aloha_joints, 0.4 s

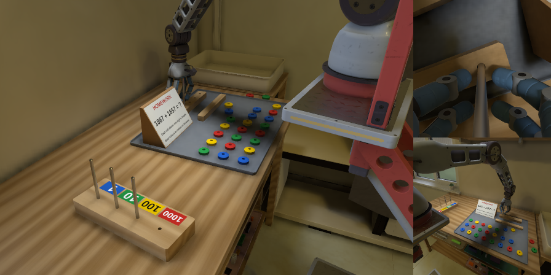R joints 16 78 60 0 43 -97, 841 -194 66, -1 1 -100, 16 99 0, 19, tips 18 -17 146, 18 17 147, -18 17 147, -18 -17 147. Torso joints 578. Base. Camera 58 801 587, 48 -73 -49, -83 -55 1
[0.280, 1.363, 1.039, 0.005, 0.753, -1.695, 0.15, 0.018, -0.017, 0.146, 0.018, 0.017, 0.147, -0.018, 0.017, 0.147, -0.018, -0.017, 0.147, 0.578, 0.000, 0.000, 0.000]

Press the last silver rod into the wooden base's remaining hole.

[0.281, 1.365, 1.040, 0.005, 0.747, -1.695, 0.12, 0.018, -0.014, 0.146, 0.018, 0.014, 0.147, -0.018, 0.013, 0.147, -0.018, -0.013, 0.147, 0.578, 0.000, 0.000, 0.000]
